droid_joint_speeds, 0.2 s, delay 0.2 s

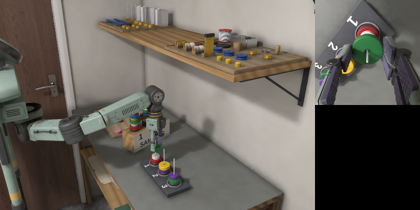R joints 70 105 -81 68 -79 104 -132, 722 -346 122, 0 0 -100, 74 68 -1, 48. Torso joints 575. Base. Camera 206 -1404 822, 41 82 -39, 89 -45 -2

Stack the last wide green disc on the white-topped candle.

[0.01, -0.04, -0.03, 0.04, -0.03, -0.05, 0.02, 0.68, 0.000, 0.000, 0.000, 0.00]
